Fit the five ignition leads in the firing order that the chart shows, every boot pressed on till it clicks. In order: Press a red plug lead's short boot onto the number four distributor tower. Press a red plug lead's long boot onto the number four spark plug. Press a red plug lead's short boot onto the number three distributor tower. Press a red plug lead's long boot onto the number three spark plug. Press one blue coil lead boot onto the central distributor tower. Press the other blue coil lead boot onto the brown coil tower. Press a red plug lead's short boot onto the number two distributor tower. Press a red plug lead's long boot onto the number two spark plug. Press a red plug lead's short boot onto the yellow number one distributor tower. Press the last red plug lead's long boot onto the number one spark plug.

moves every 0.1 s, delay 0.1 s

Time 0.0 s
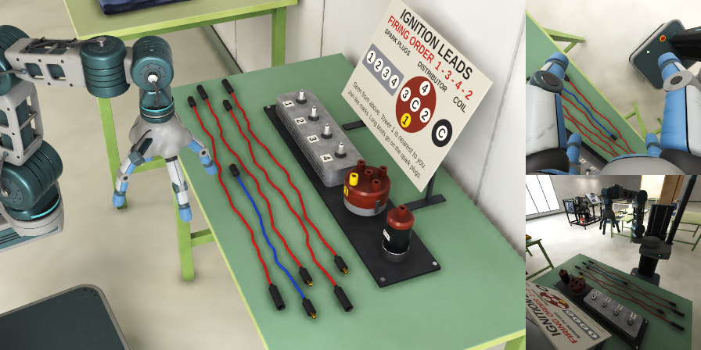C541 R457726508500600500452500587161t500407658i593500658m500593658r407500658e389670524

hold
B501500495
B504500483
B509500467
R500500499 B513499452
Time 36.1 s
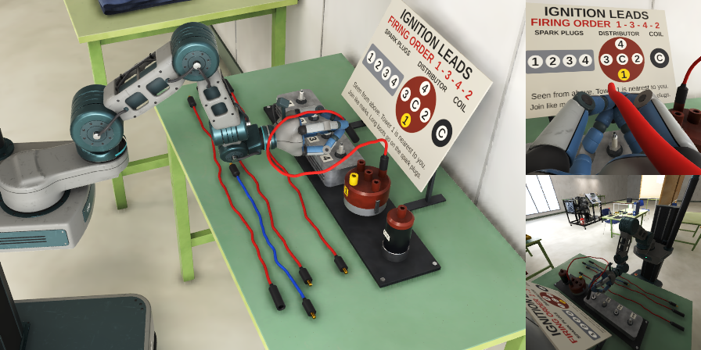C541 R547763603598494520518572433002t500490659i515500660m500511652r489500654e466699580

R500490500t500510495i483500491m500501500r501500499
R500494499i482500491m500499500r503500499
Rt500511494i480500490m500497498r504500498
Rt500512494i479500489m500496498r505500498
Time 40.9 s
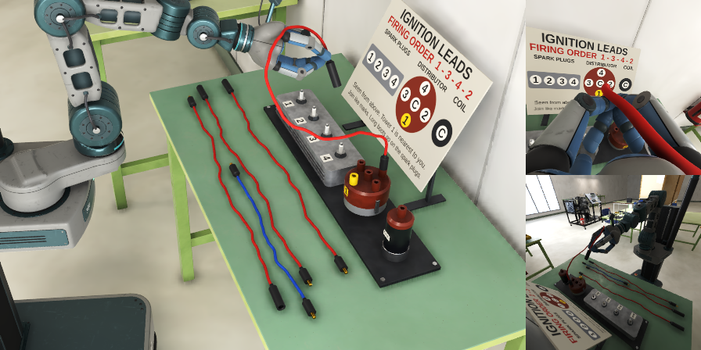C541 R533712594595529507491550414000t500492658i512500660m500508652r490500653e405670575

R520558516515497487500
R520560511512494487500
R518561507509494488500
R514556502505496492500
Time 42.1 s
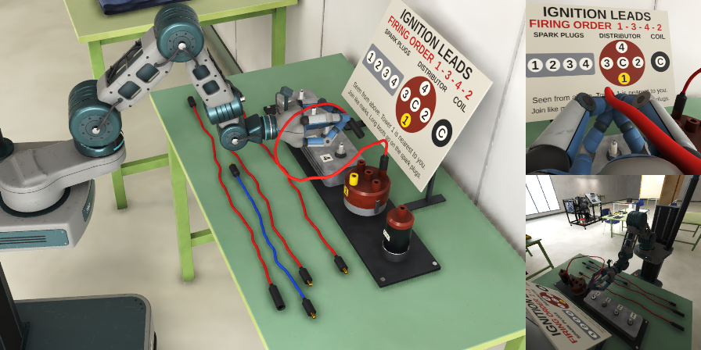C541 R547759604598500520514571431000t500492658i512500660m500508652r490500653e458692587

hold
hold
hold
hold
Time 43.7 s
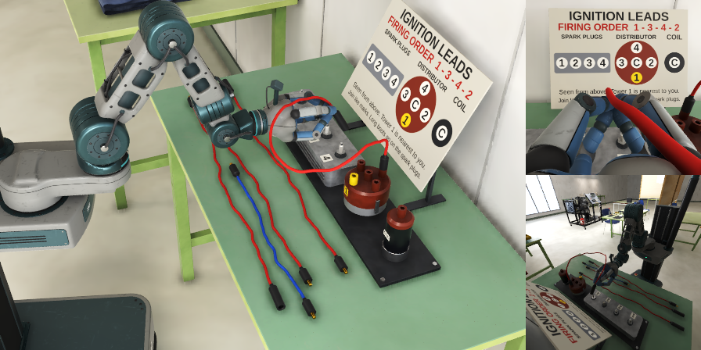C541 R538755606593507536521570432000t500492658i512500660m500508652r490500653e452683572

R471497515497483506500
R472498515496482506500
R472499517496482506500
R472501519496482506500
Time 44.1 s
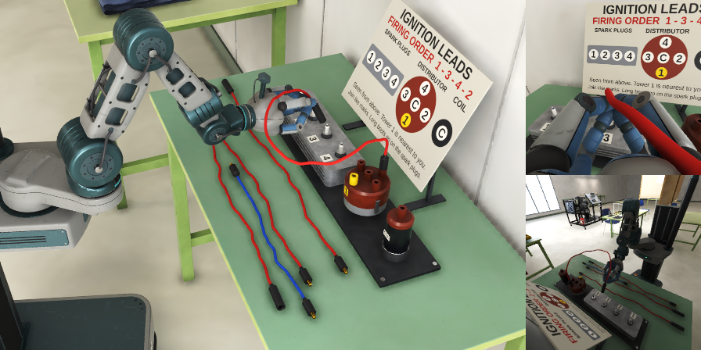C541 R525753611582517555530569434000t500492658i512500660m500508652r490500653e443679557

R474502519496481506500
R475502519496481505500
R475503519495482504500
R476504521495483504500
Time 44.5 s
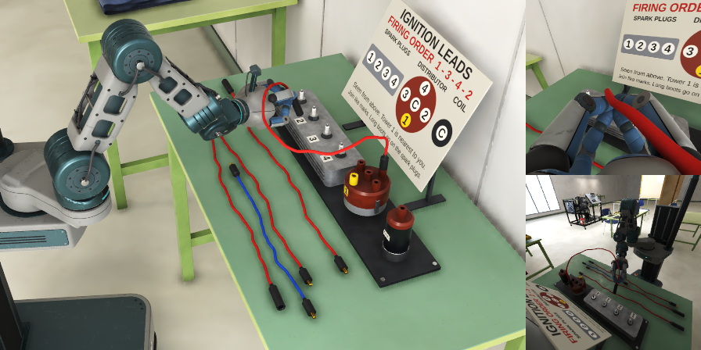C541 R514755620564527572540568439000t500492658i512500659m500508652r490500653e440680547

R477505521495484504500
R477507521495485504500
R477507521495486503500
R478508521496487502500
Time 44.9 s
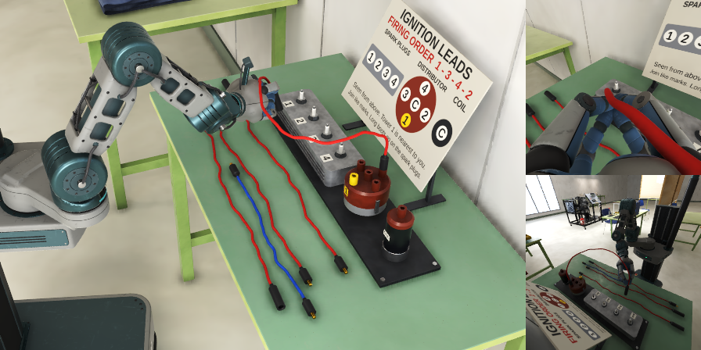C541 R503757629545536582550566444000t500492658i512500659m500508652r490500653e440680547

R479509521496489502500
R479510522497492502500
R479511522498495501500
R480512521
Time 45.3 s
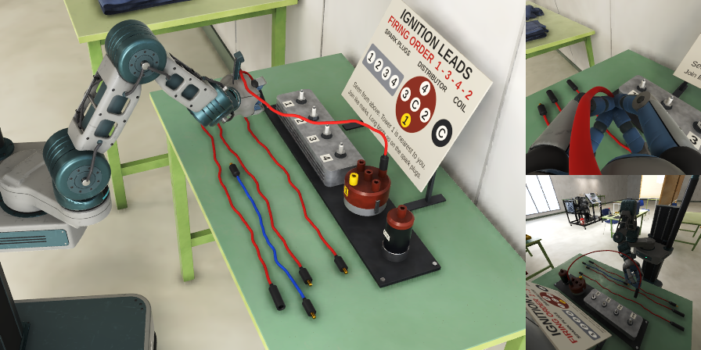C541 R493761638531542586557564448000t500492658i512500659m500508652r490500653e442681551

R480514521e497504517
R481516521
R482517519
R486518516
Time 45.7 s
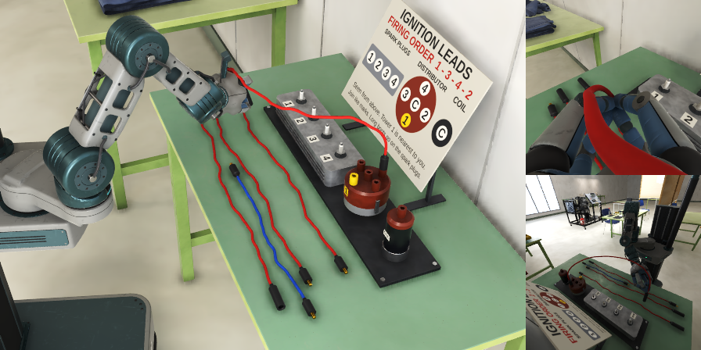C541 R484767647529542586558564449000t500492658i512500659m500508652r490500653e441683559

R489518512
R493516507
R497512503
hold
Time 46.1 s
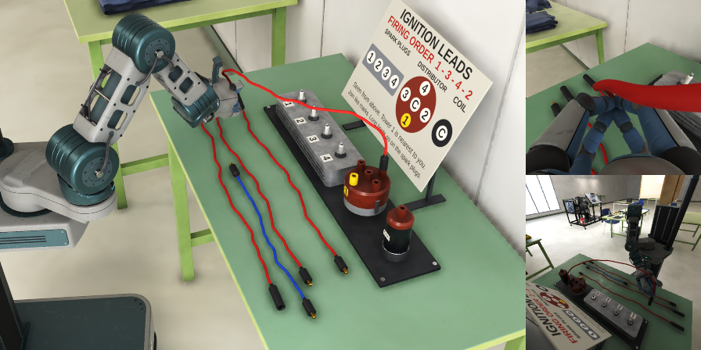C541 R479775652529542586557564449000t500492658i512500659m500508652r490500653e443686567

R500502500
R500500500
hold
hold
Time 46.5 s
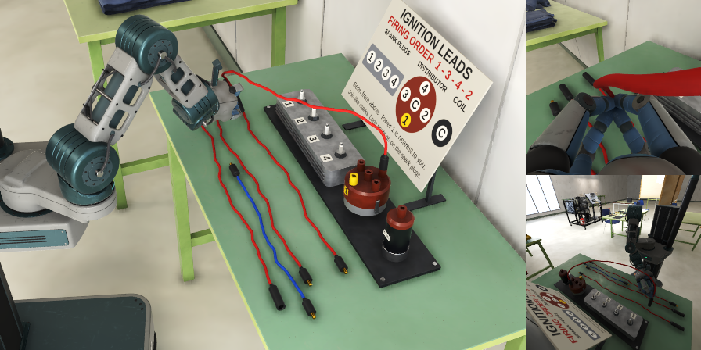C541 R479777653529542586557564449000t500492658i512500659m500508652r490500653e444688568

hold
hold
hold
R500505500
R500509500t500525483i461500471m500481486r523500483
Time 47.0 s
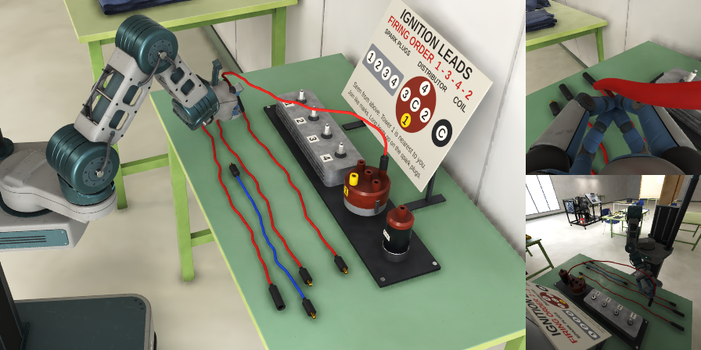C541 R479777653529542586557564449000t500492658i512500659m500508652r490500653e444687567

Rt500517488i470500479m500487492r517500489
R500502500t500503496i489500492m500499501r504500499
Rt500492499i503500497m500507505r494500503
R500500500t500491500i505500498m500508505r493500504
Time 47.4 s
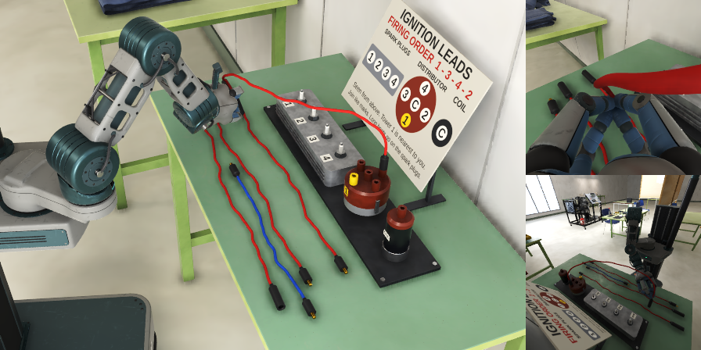C541 R479779653529542586557564449000t500492657i513500659m500509652r490500654e445689569

Rt500492501i505500499
R498500500498499501500t500496501i503500501
R493499499490499504500t500499500
R488498497481500507500
